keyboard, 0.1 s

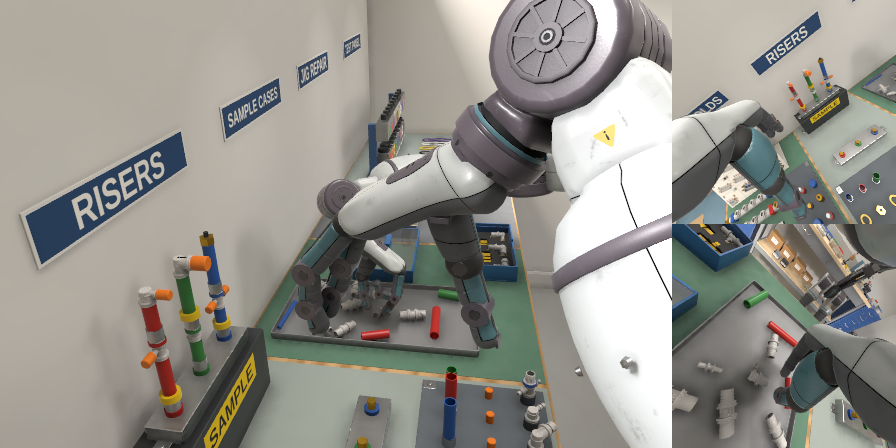R 53 654 994, -19 97 -17, 94 13 -31, 9, tips 21 37 153, 23 79 155, 9 54 93. L 41 269 388, 0 100 0, 94 0 -33, 119, tips 22 14 152, 30 -130 154, 6 -130 154. Base. Camera 714, -2 41 91, 100 6 0

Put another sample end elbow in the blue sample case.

-
